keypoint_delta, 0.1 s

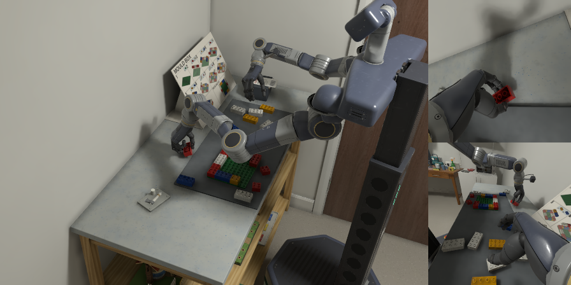R 228 1147 1806, 26 85 -46, -70 -16 -70, 70, tips 15 4 124, 24 89 125, 6 89 125, -9 40 66, -21 39 60. L -77 1235 1534, 36 93 2, 93 -36 6, 26, tips 15 -26 124, 23 -67 125, 6 -67 125, -10 -40 64, -21 -39 57. Base. Camera 1269, 2 62 79, 100 -3 0

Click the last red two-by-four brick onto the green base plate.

R500498505510485468495486485t500500500i500500500m500500500r500500500l500500499 L508477493482506515509494520t503472490i498515495m499513495r500500497l501500498 B500500500
